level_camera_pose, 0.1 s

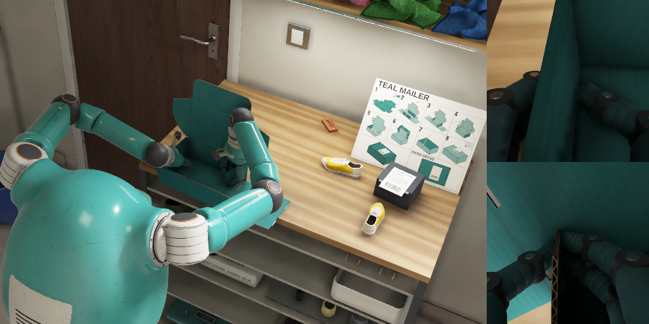R 37 1361 1530, -9 99 -5, -55 -1 84, 0, tips 0 -16 145, 12 2 145, -12 -1 145. L -132 1359 1631, 23 63 74, 89 17 -43, 9, tips 0 17 144, 12 -9 148, -12 -8 146. Base. Camera 2261, 4 64 77, 100 -6 0
R509840632491599495445499584000t500500500i500500500m500500500 L467840658523563574589517457009t500500500i500500500m500500500 B500500500

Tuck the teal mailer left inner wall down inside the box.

R509840632490599496446498584000t500504499i500499499m500496499 L467840658526562574588516456000i500507497m500506498
